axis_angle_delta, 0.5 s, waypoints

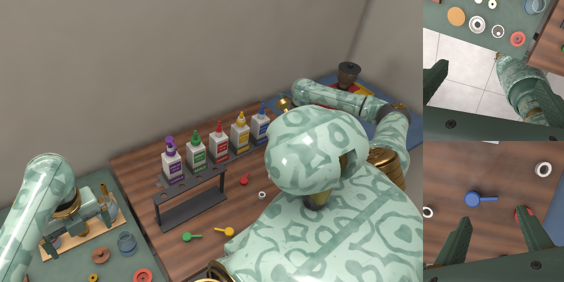R 458 -476 119, 0 0 -100, 28 -96 0, 57. L 388 339 329, 0 0 -100, -1 -100 0, 110. Base. Camera -65 345 993, 55 -44 -71, -61 -79 2

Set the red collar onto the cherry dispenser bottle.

right position: -4.2 -6.6 -4.9; rotation: 0.01 0.00 1.00 15.5
left position: 0.0 0.0 0.0; rotation: 0.97 -0.23 -0.01 0.1
base: 0.0 0.0 0.0
